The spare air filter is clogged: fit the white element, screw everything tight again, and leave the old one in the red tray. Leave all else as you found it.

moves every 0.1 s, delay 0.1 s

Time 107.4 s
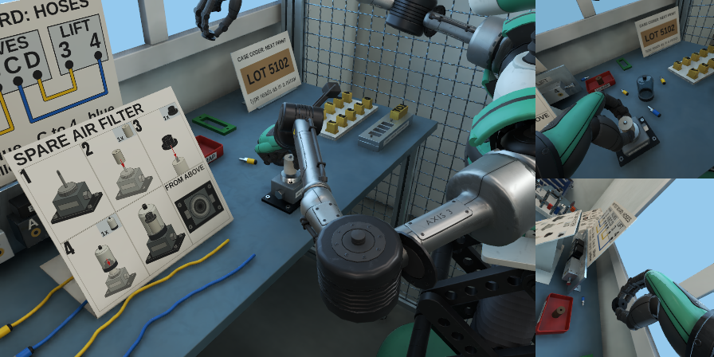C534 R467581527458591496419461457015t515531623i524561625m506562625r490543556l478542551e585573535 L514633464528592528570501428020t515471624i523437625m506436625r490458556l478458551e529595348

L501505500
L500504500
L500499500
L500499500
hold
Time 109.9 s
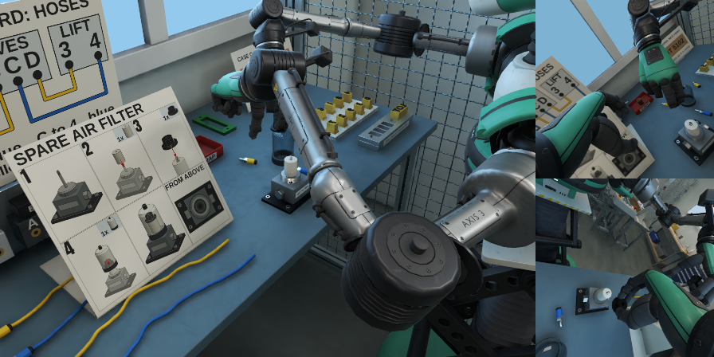C534 R510615469495600494540497408015t514532624i523561625m506562625r490543556l478542551e573585521 L488595442487595527552530420050t515486625i523421626m506421625r490460566l478460559e537584335

R508518488502472498500 L473472476500504515500
R502514498501478499500 L479478481500503512500
R500510500500485500500t501512496i499494498m500493497 L486484488500502508500
R500505501500492500500 L493492494500501504500
hold
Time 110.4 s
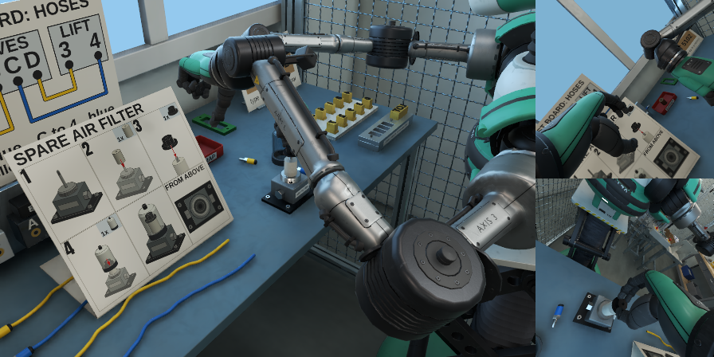C534 R513623464498600496572498430015t514531624i524561625m506562625r490543556l478542551e569586511 L476583433469591529539539417050t515486625i523421626m506421625r490460566l479461559e539583332

Rt502513496
L500500500
hold
R500500500501500500500
R500501500502500499500e499494498
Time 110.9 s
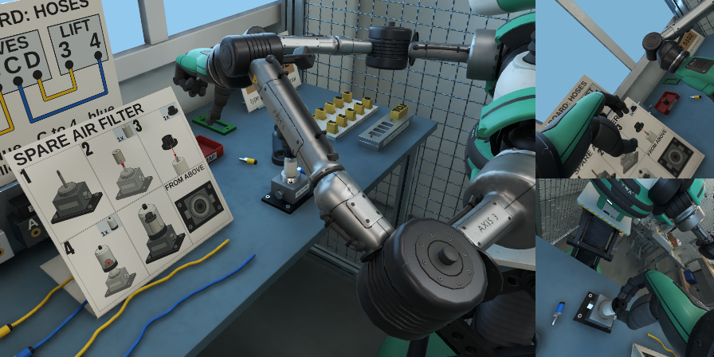C534 R514623464499600496573498431015t515531624i524561625m506562625r490543556l478542551e569586511 L476583432469591529539540417050t515486625i523421626m506421625r490460566l479461559e539583332

R500502500e498492498
R500504500501501499500e499494499
R500505500
R500506501
R500506501
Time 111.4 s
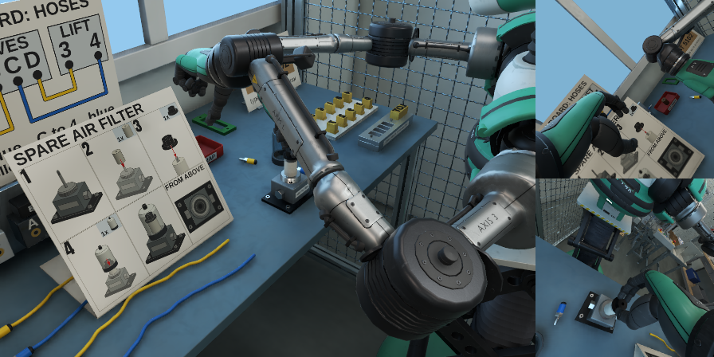C534 R513625464500600498572499431015t515531624i524561625m506562625r490543556l478542551e568584510 L476583432469591529539540417050t515486625i523421626m506421625r490460566l479461559e539583332

R500505500 L500499500
R500500500 L500500500
Rt501515495 L500500500
hold
Rm499492497
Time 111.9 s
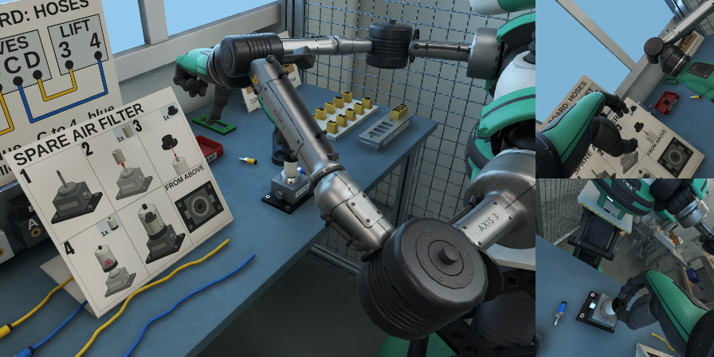C534 R513626464500600498572499431015t515531624i524561625m506562624r490543556l478542551e568585511 L476583432469591529539540417050t515486625i523421626m506421625r490460566l479461559e539583332

hold
hold
hold
R500500500500503500500t501513496m501494498
R500500500500508500500
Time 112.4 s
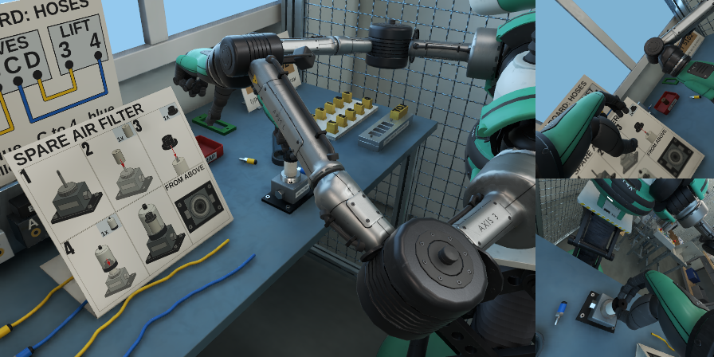C534 R513626464500600498572499431015t515532624i524561625m505562624r490543556l478542551e568585511 L476583432469591529539540417050t515486625i523421626m506421625r490460566l479461559e539583332

R501500500500515500500
R501500500500520500500
R501500500499527501500
R501501500499533501500t501515495m500492497e519504533
R501501500499543501500t501517494i498492497
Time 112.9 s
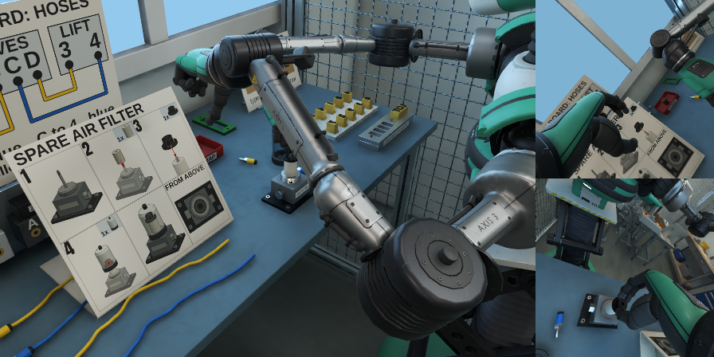C534 R513626464499600498545499411015t515531624i524561625m506562625r490543556l478542551e574587523 L475583432469591529539540417050t515486625i523421626m506421625r490460566l479461559e539583332

R501500500499551500500t502520493i498491497m499490496
R502500500499556501500e533494539
R502500500499556501500
R502500499499554501500t502519494
R502500499498551501500e519476515
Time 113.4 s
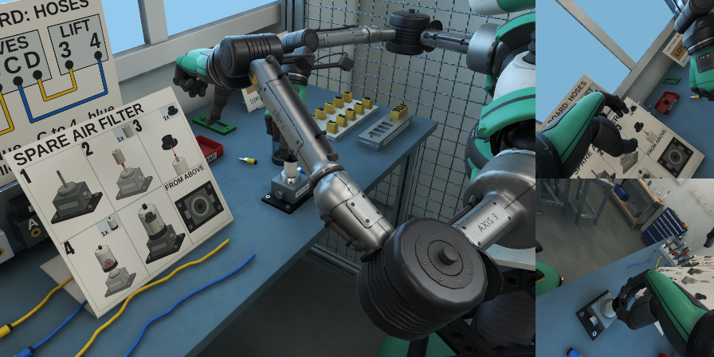C534 R514626464499600500458499409014t515532623i524561625m505562625r490543556l478542551e589583540 L476583432469591529539540417050t515486625i523421626m506421625r490460566l479461559e539583332

R502500499499549501500
R502500499499549501500e500490499
R501500499500551500500
R500500499500554500500
R500499499500556500500
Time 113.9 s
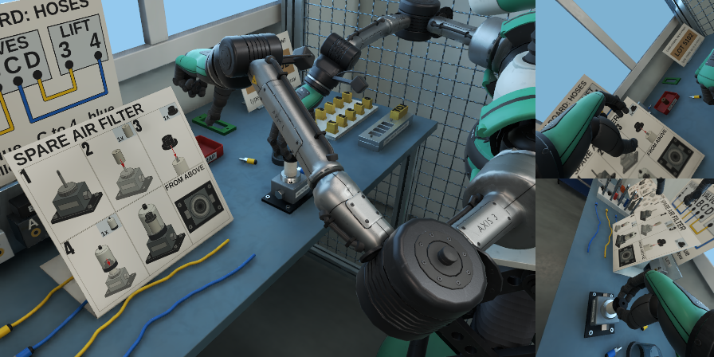C534 R514626464499600500403499475014t514533623i524561625m505563625r490543556l478542551e588577538 L475583432469591529539540417050t515486625i523421626m506421625r490460566l479461559e539583332

R500499499500557501500e468490465
R500498499500557501500e467487459
R499498500501557500500e468487454
R500498500501548500500
R500497500502527500500
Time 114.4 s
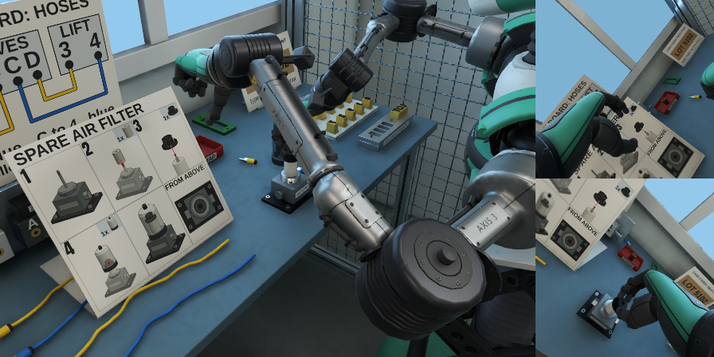C534 R514626464500600500425500566014t515533624i524562625m505563625r490543556l478542551e574572520 L475583432469591529539540417050t515486625i523421626m506421625r490460566l479461559e539582332

hold
hold
hold
R501499500500500500500
hold
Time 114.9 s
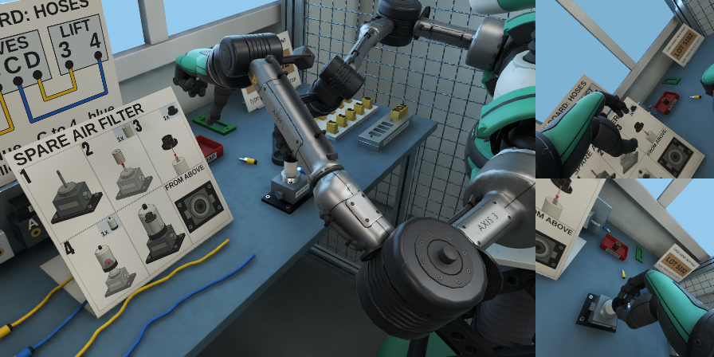C534 R514626463500600502435499576014t515533624i524562625m505563625r490543556l478542551e573573518 L475583432469591529539540417050t515486625i523421626m506421625r490460566l479461559e539582332

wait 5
Rt502517494i498489496
hold
R501499500500499500500t501509497i499494498m500494498
R501498500500496500500t499500500i500501500m500499500
R501498501500492500500t500499500m500501500
R501499501499490500500t500499500i500502500m500502500
R500500501499480500500t500498500i500502500m500502500
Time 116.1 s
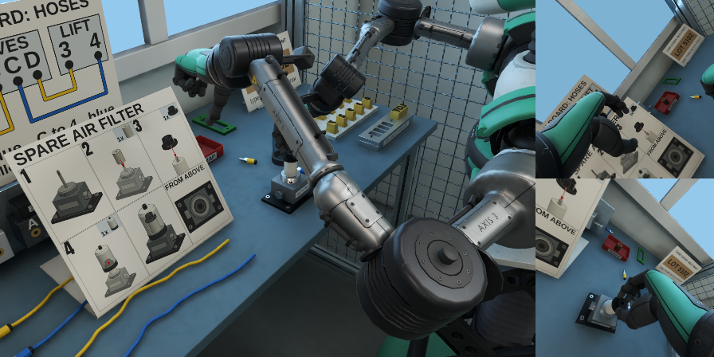C534 R514626464500600502430499571018t515531624i524563625m505564626r490543556l478542551e574573520 L475583432469591529539540417050t515486625i523421626m506421625r490460566l479461559e539582332

R500501501499464499500t500498500i500502500m500503500
R501501501500451499500t500491500i500508500m500509500r500499504l500498503e528503538
R501500501500447499500t500485500i500513500m501513499r500499503
R501500500500446500500t500485500i500514500m501512500r500498507l501498506
R501500500500446500500r500499504l500500504e525510525
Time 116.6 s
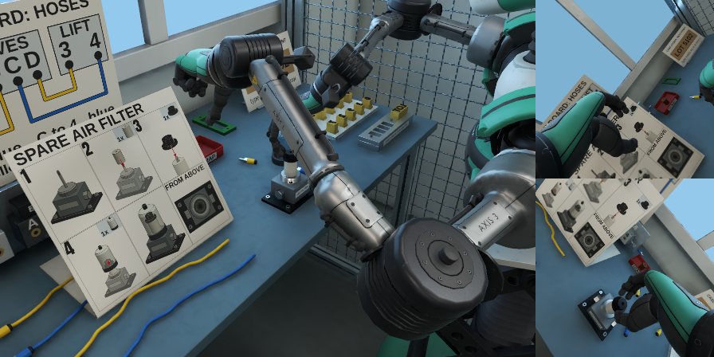C534 R514626464501600501400501509040t515520624i524574625m506575625r490542559l478540553e585575536 L476583433469591529539540417050t515486625i523421626m506421625r490460566l479461559e539582332

R501500500500447500500l501500503
R500500501500448500500m500501500r500500502l500500502
R499501501499448499500r500500502
R499500501499449499500r500500502l500500502
R499500499500448499500r500500502
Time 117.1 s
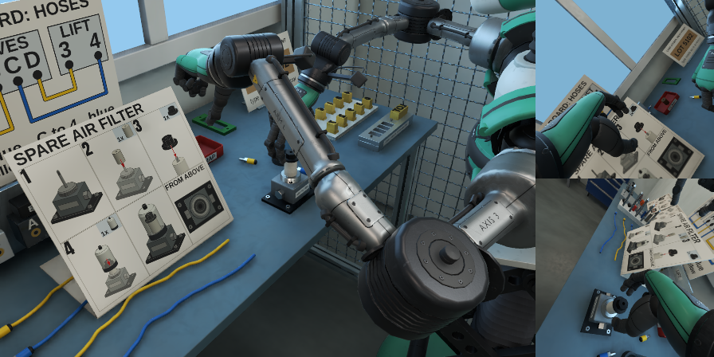C534 R514626464501600501433501426052t515513624i524580625m506580625r490541564l478540558e589582540 L476583432469591529539540417050t515486625i523421626m506421625r490460566l479461559e539582332

R500500499500447499500
R500500499500446499500l501499501
R500500500500446499500e470504465
R500500500501446499500t500505500i499495500m500495500
R499500500501446499500i499498500m500498499
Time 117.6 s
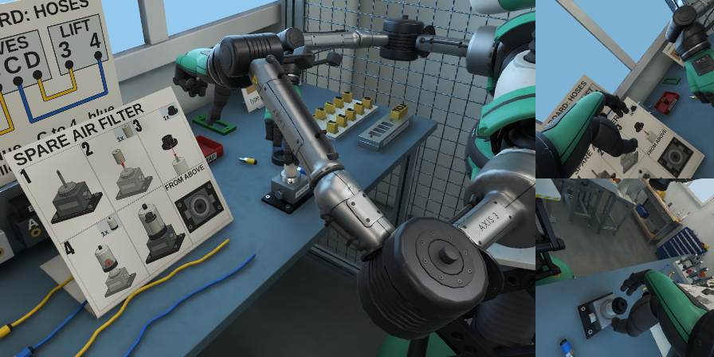C534 R514626464500600500519500402052t515513624i524580625m506580625r490541566l479539560e576587525 L476583432469591529539540417050t515486625i523421626m506421625r490460566l479461559e539582332

R500500499501452499500t500501500m500499500
R500499499501466500500t500504500i500496500m500496500
R501499500502481500500t500509500i500490500m500490500
R501499501502495500500t500511500i500488500m500488500
R500500501501511500500t500510500i500488500m500488500e504498510
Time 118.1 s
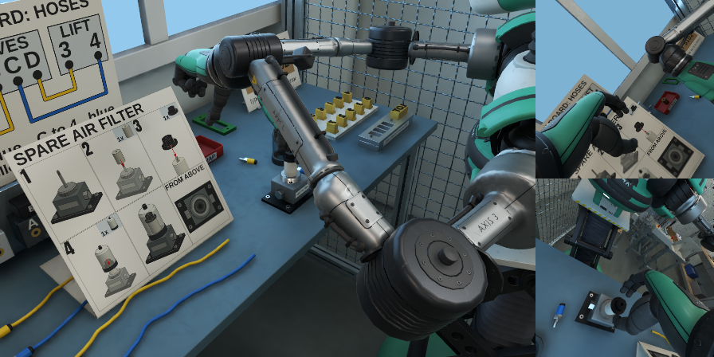C534 R514626464500600500572500430035t515522624i523571625m506571625r490541566l479539560e568586510 L476583432469591529539540417050t515486625i523421626m506421625r490460566l479461559e539582332

R500500501500533501500t500510500i500490500m500490500
R500500501500549501500t500508500i500495500m500495500
R502500501499556500500t500500499i500499500m500499500e533505551
R502500500498558501500t502508497i499496498m500497498r500500499l500500498
R502500500498558501500t503516494i499491497m500492496r500500497l500500497
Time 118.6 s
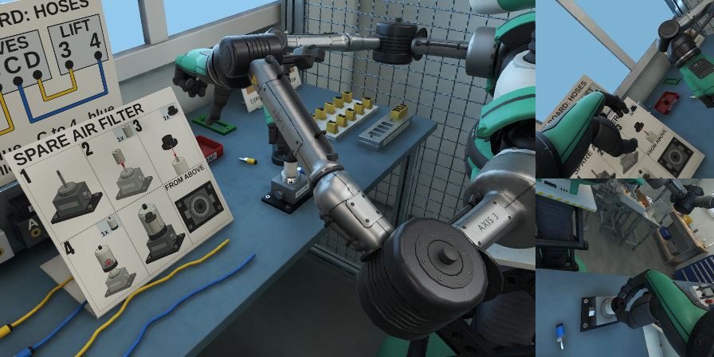C534 R513626464500600501512501401019t514529624i524562626m506562626r490541566l479539560e580587530 L475583433469591529539540417050t515486625i523421626m506421625r490460566l479461559e539582332

R501500500498557501500t504520493i498490496m500490495l501500497e532488533
R501499499498554501500r500500497l501500497
R502499499498551501500t504520494i498489497m499489496r500500497
R502499499499550501500i499488497l500500498
R502499499499550501500r500500497l500500498e501490500
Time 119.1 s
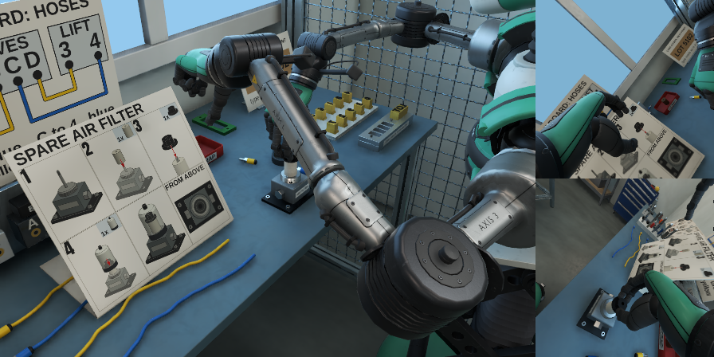C534 R513626464501600500427501432015t515531623i523562625m506561625r490540561l479539555e590579541 L475583433469591529539540417050t515486625i523421626m506421625r490460566l479461559e539582332

R502499498499552501500
R501499498499555501500m500489495r500501497l500501498
R501499498500557501500
R500499498500558501500e468490465
R500499498500558501500i497488495r499501498l500501499e468486460
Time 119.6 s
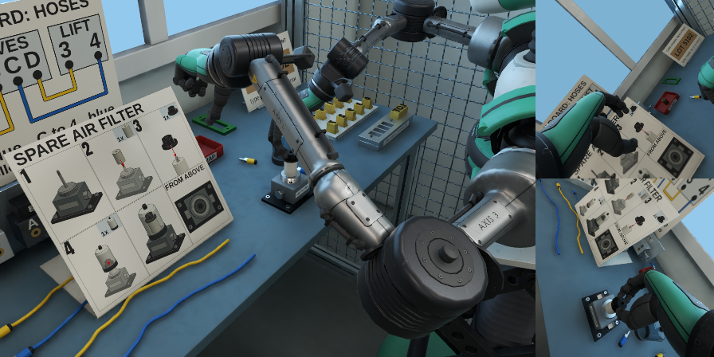C534 R514626464501600499402501519015t515532624i524562626m506561625r490541558l479540553e582576532 L475583433469591528539540417050t515486625i523421626m506421625r490460566l479461559e539582332

R500499499500557501500
R500499499500542500500
R500499499501521500500r500502499l500501499
hold
hold
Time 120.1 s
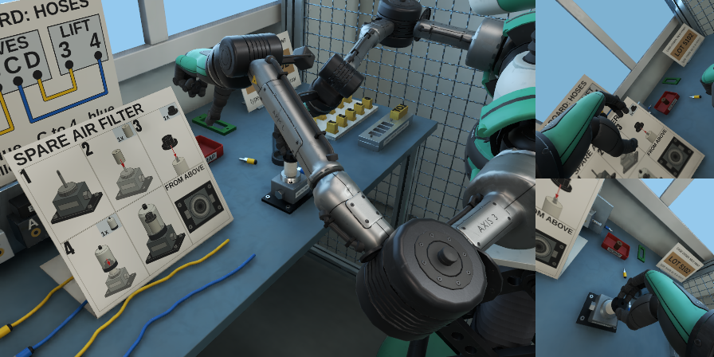C534 R514626464500600500435500576015t515531624i523562625m506560625r490543556l478541551e573574519 L475583432469591529539540417050t515486625i523421626m506421625r490460566l479461559e539583332

hold
hold
R500499499500497500500t503517494i499489496m499491495
R500499499500494500500t501508498i499495499m500496498e503496504
R500499499500491500500t500499500i499500500m501500500
R500499499500486500500i499501500m501501500
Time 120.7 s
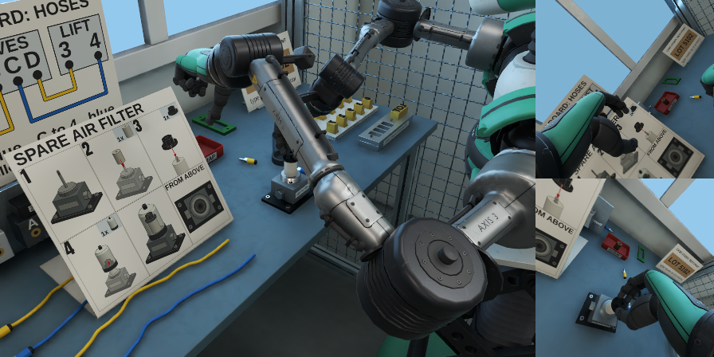C534 R514626464500600500431500573016t515531624i524562626m506561625r490543556l478542551e574573520 L476583433469591529539540417050t515486625i523421626m506421625r490460566l479461559e539582332

R501499499500472500500t500498500i500501500m500502500
R501500499500457500500t500498500i500502500m500502500e523501532
R501500500500448500500t500496500i500504500m500503500
R501500500500446500500t500491500i500510499m500511499r500498504l500498504
R501500500500446500500t500486500i500514499m500519499r500499503l500499503e527509528
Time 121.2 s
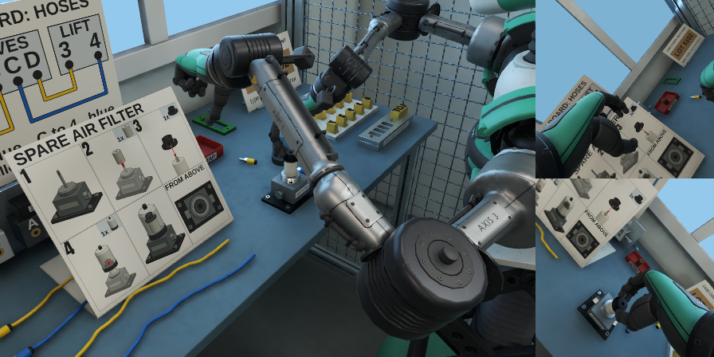C534 R514626464500600500402500518024t515527624i523566626m507565625r490543556l478542551e584575535 L476583432469591529539540417050t515486625i523421626m506421625r490460566l479461559e539582332

R501500500500447500500i501512500m500516500r500498507l501498506
R500500501500448499500m500507500r500499504l501500503
R500501501500448499500r500500504l500500503
R499500501500449500500i500501500r500500502l500500502
R499500501500449500500r500500502
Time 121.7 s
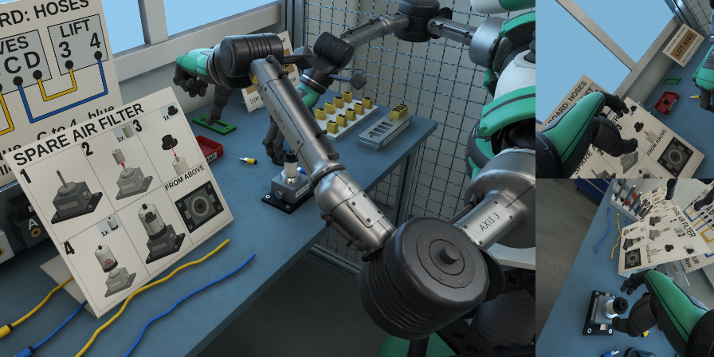C534 R514626464500600501427501432052t515514624i524580625m507581625r490541563l478540557e590581540 L476583432469591529539540417050t515486625i523421626m506421625r490460566l479461559e539582332

R500500500500448499500
R500500500500447499500r500500502l501500501
R500500499501446499500r500499501
R500500500501446499500t500502501i500498500m500499501r500499501e466500460
R500500499501446499500t500505501i500495500m500496501r500499501
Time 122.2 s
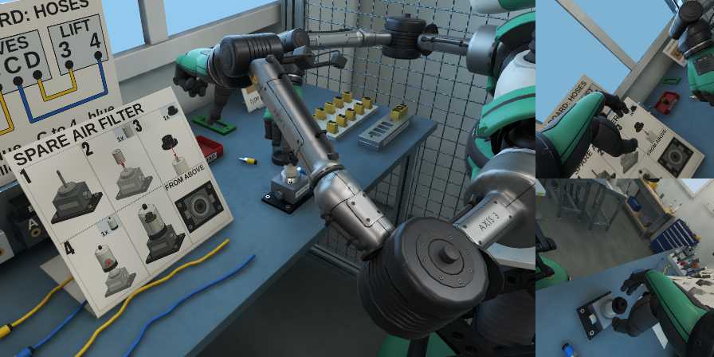C534 R514626464500600500509500400052t515514624i524580625m507581625r490541565l479540559e578588527 L476583433469591529539540417050t515486625i523421626m506421625r490460566l479461559e539582332

R500500500502447499500t500506500i500493500m500494500l500499501
R501500500502458499500t500510500i500490500m500489500
R501499500502473499500t500511500i500488500m500487500
Rt500511500i500488500m500488500
R500499501501501500500t500511500i500494500m500492500
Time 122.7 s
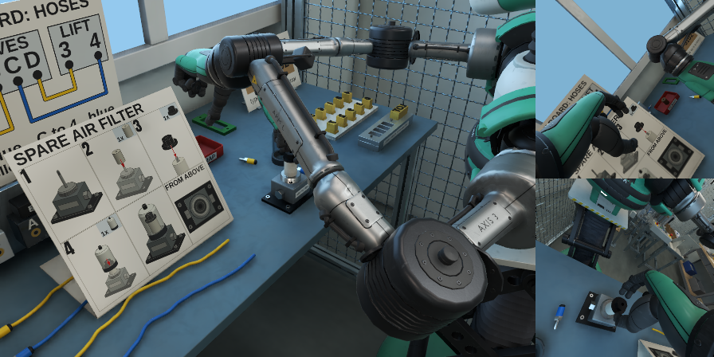C534 R514626464500600500571500429027t515525625i524567626m507568626r490540566l479539560e568586510 L475583432469591529539540417050t515486625i523421626m506421625r490460566l479461559e539582332

R500500501500522500500t500499500i500494500m500494500e510501522
R501501500500542500500t501503499i499498499m500499499
R501501500499554501500t502511496i499495498m499496497r500501498l500501498
R501500501499558501500t502521493i498493497m499493496r500500497l501500497e534503550
R501500501498558501500t502522492i499491497m499491496l501500497
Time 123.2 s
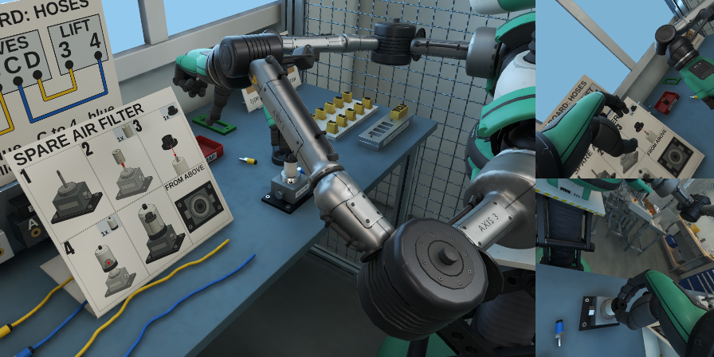C534 R513626464500600501522501402018t515529624i524562625m506562624r490540565l479539559e578587528 L476583432469591529539540417050t515486625i523421626m506421625r490460566l479461559e539582332

R501500500498558501500i498488497m500491497r500500497l501500497
R501500500498555501500t503520493i498488496r500500497e529484528
R502500499499552501500r500500497l500500498
R502500499499550501500r500500497l500500498
R501499499499550501500e504489503
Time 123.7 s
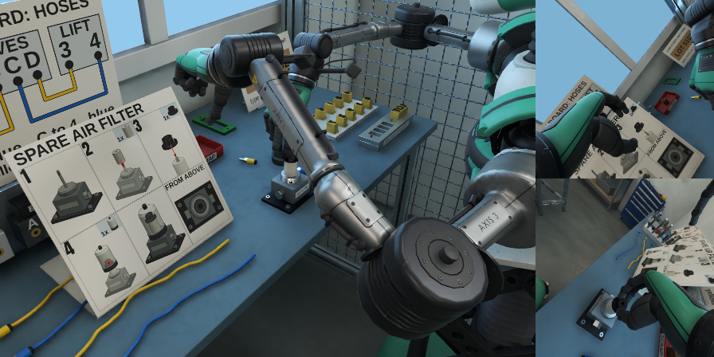C534 R513626464500600501433501426015t513532623i524560625m506562625r490540561l479539555e590580541 L476583432469591529539540417050t515486625i523421626m506421625r490460566l479461559e539582332

R501499499499551500500m500490496r500501497l500501498
R501499499499554500500
R501499499500556501500
R501499499500558501500t504519494r499501498l500501499
R501499499500558501500e469488463
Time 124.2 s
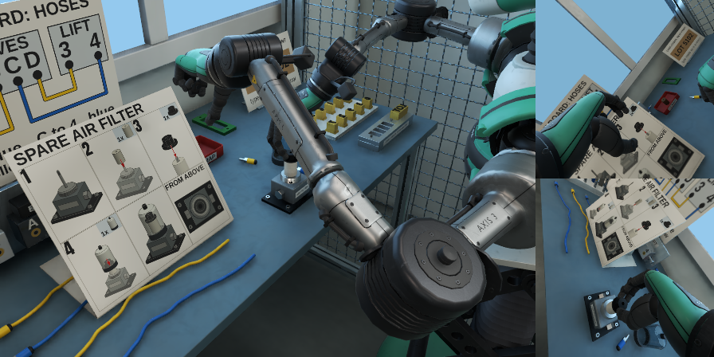C534 R513627464501600499400501508015t514532623i524561625m507562625r490541558l479540553e583576534 L475583433469591529539540417050t515486625i523421626m506421625r490460566l479461559e539583332

R500499499500558501500e469487458
R500499500500551501500m499489495r500502499l500501499
R500499500501532500500
hold
R501499500
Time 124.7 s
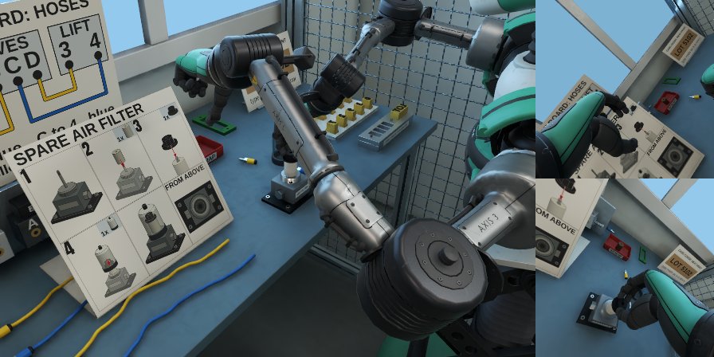C534 R513627464500600500435500576015t514532624i524561625m506561625r490543556l478542551e573574519 L475583432469591529539540417050t515486625i523421626m506421625r490460566l479461559e539582332

hold
Rt503517494i498490497m500491496
R501499500500498500500t501508498i499496499m500496499
R501499500500495500500t499500500i500501500m500501500
R500499500500492500500t500499500
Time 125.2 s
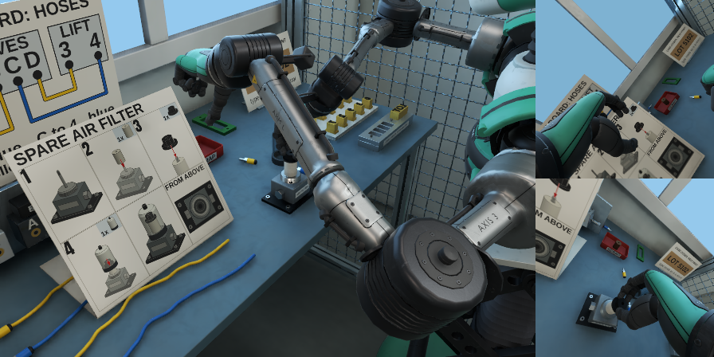C534 R514626464500600500434500575016t515531624i524562625m506562625r490543556l478542551e573574520 L475583432469591529539540417050t515486625i523421626m506421625r490460566l479461559e539582332

R500499500500489500500t500498500i500501500m500502500
R500500500500477500500t500498500i500501500m500502500e512497518
R501500500500461500500t500496500i500504500m500504500
R501500500500450500500t500491500i500510500m500510500r500498504l501498502
R501499500500446500500t500486500i500515500m500514500r500499503l501497503e529506534
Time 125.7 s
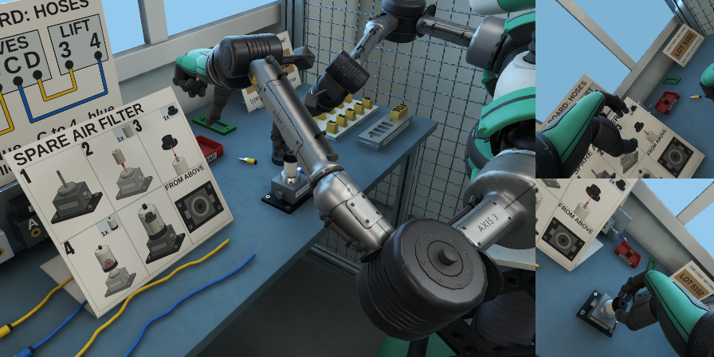C534 R514626464501600500409501541024t515527624i524565625m506566625r490543556l478542551e581574530 L475583432469591529539540417050t515486625i523421626m506421625r490460566l479461559e539583332

R501500500500446500500t500488500i500513500m500512500r500498507l500499504
R501500500500446500500t500492500r500500504l500499503
R501500500500447500500r500499503
R500500501500448500500r500500502l500500502
R499500501500448500500r500500502l500500502
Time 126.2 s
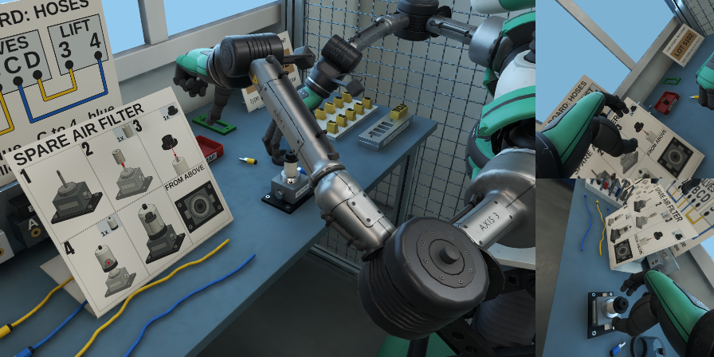C534 R514626464501600501413501452051t515514624i524580625m506580625r490541563l478539556e590579541 L476583432469591529539540417050t515486625i523421626m506421625r490460566l479461559e539582332

R499500501500448499500r500500502
R499500500500448499500r500500502l501500502
R499500500500448499500
R500500499500447499500l501500502e471508470
R500500499500446499500l500500501
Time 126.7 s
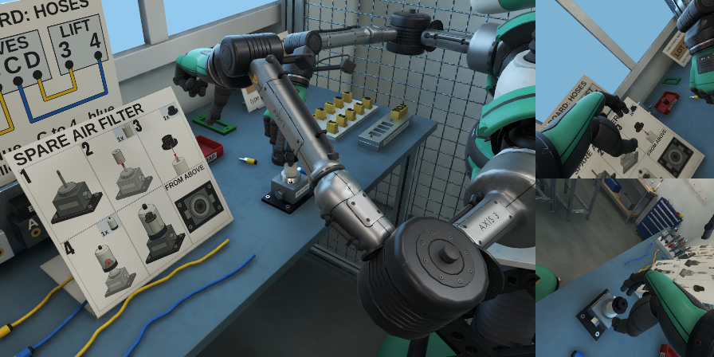C534 R513626464500600501475501403052t515513624i524580625m506580625r490541565l479539558e584587535 L476583432469591529539540417050t515486625i523421626m506421625r490460566l479461559e539582332

R500499499501446499500t500505500i500495500m500496500
R500500500501446499500t501506500i500497500m500497500
R500499500501454499500t500502500i500498500m500498500e475491455
R500500500501468500500t500505500i500495500m500495500
R500499500502484500500t500509500i500489500m500489500
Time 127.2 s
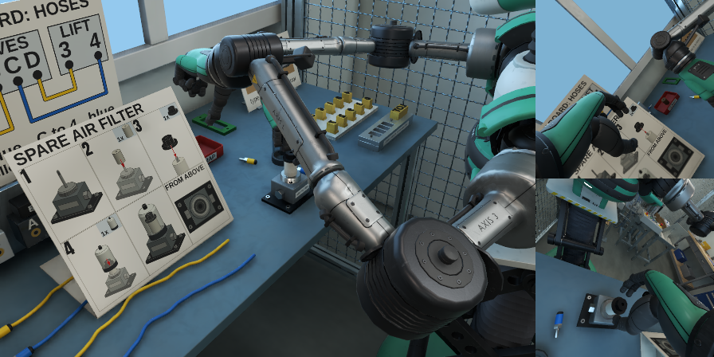C534 R513626464500600499565499424045t515517624i524577625m506577625r490541566l479539559e569585512 L475583432469591529539540417050t515486625i523421626m506421625r490460566l479461559e539583332

R501500501501498500500t500511500i500488500m500488500
R501500501501516500500t500510500i500488500m500488500
R501500501500536501500t500510500i500494500m500495500e518504537
R501500500500551501500t500503500i500495500
R501500501499557501500t501505498i499497499m500496498
